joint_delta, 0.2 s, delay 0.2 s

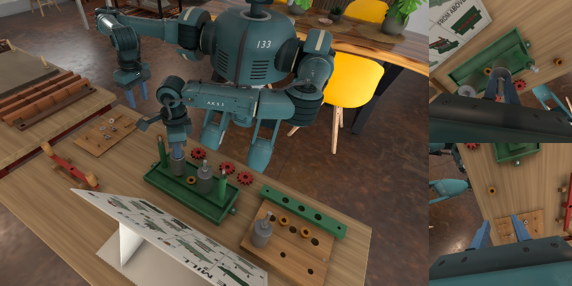R joints 101 78 -88 132 -79 98 -26, 319 -298 988, 0 1 -100, 99 -16 0, 46. L joints 95 0 -92 78 95 -89 24, 444 -81 949, 1 -1 -100, -81 -58 -1, 16. Torso joints 358. Base. Camera 846 181 1475, -66 -24 -72, -38 92 5

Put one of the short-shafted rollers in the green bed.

R500501500502500500501500 L493500496501494505501484 B500500500
